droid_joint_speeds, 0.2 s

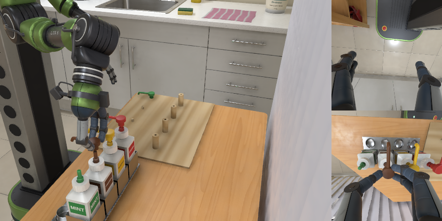R joints 26 17 86 -31 -83 -125, 519 -495 971, -3 5 -100, -11 99 6, 17, tips 0 -16 143, 12 18 146, -12 18 146. L joints 1 -33 96 0 -103 -1, 122 222 760, 0 0 -100, -100 0 0, 126, tips 0 75 145, 12 -74 147, -12 -74 147. Torso joints 765. Base. Camera 856 -996 1394, -27 82 -50, 95 32 1

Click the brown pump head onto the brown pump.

[0.00, -0.01, -0.09, -0.01, 0.09, 0.05, 0.98, 0.000, 0.000, 0.000, 0.000, 0.000, 0.000, 0.000, 0.000, 0.000, 0.00, 0.00, 0.00, 0.00, 0.00, 0.00, 0.00, 0.000, 0.000, 0.000, 0.000, 0.000, 0.000, 0.000, 0.000, 0.000, 0.000, 0.000, 0.000, 0.00]
